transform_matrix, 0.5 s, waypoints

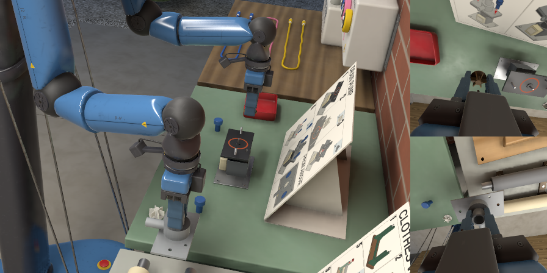R 424 -365 992, 0 0 -100, -1 -100 0, 27. L 509 179 956, 0 0 -100, -1 -100 0, 36. Base. Camera 580 -1199 1717, -12 84 -53, 98 19 8
right matrix: 1.000 -0.011 0.004 0.424 -0.011 -1.000 0.002 -0.365 0.004 -0.002 -1.000 0.992; gripper: 0.027
left matrix: 1.000 -0.007 -0.002 0.509 -0.007 -1.000 -0.003 0.179 -0.002 0.003 -1.000 0.956; gripper: 0.036
base: 0.000 0.000 0.000

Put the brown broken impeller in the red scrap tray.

right matrix: 1.000 -0.010 0.003 0.425 -0.010 -1.000 0.002 -0.365 0.003 -0.002 -1.000 0.992; gripper: 0.000
left matrix: 1.000 0.005 -0.002 0.524 0.005 -1.000 -0.001 0.359 -0.002 0.001 -1.000 0.902; gripper: 0.000
